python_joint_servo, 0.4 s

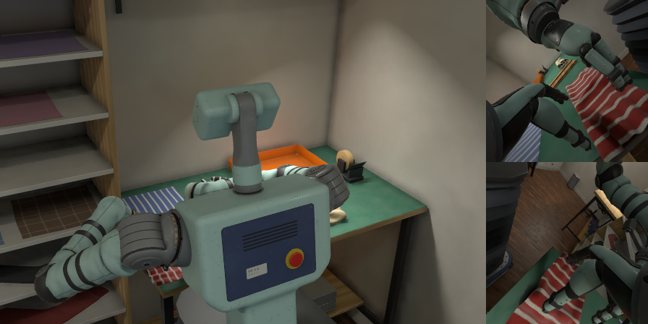R joints 71 32 -70 113 88 -77 24, 358 49 54, -1 -14 -99, 0 99 -14, 80, tips 13 -7 104, 18 86 105, 4 86 105. L joints 44 43 -37 103 109 -75 -24, 453 75 53, 0 -21 -98, 0 98 -21, 77, tips 13 6 105, 18 -83 106, 4 -84 105. Torso joints 196. Base. Camera -855 539 1013, 78 -44 -44, -48 -87 2
right.servo_j([1.241, 0.554, -1.218, 1.975, 1.529, -1.344, 0.419])
right.gripper.move(0.080)
right.move_thumb(0.013, -0.007, 0.104)
right.move_index(0.018, 0.086, 0.105)
right.move_middle(0.004, 0.086, 0.105)
left.servo_j([0.768, 0.758, -0.643, 1.805, 1.905, -1.315, -0.425])
left.gripper.move(0.077)
left.move_thumb(0.013, 0.006, 0.105)
left.move_index(0.018, -0.083, 0.106)
left.move_middle(0.004, -0.084, 0.105)
torso.move(0.196)
base.move(0.000, 0.000, 0.000)

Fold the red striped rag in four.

right.servo_j([1.271, 0.524, -1.235, 1.947, 1.544, -1.370, 0.444])
right.gripper.move(0.068)
right.move_thumb(0.013, 0.001, 0.104)
right.move_index(0.018, 0.079, 0.105)
right.move_middle(0.004, 0.078, 0.105)
left.servo_j([0.741, 0.761, -0.619, 1.801, 1.930, -1.304, -0.470])
left.gripper.move(0.066)
left.move_thumb(0.013, -0.002, 0.105)
left.move_index(0.018, -0.079, 0.105)
left.move_middle(0.004, -0.075, 0.105)
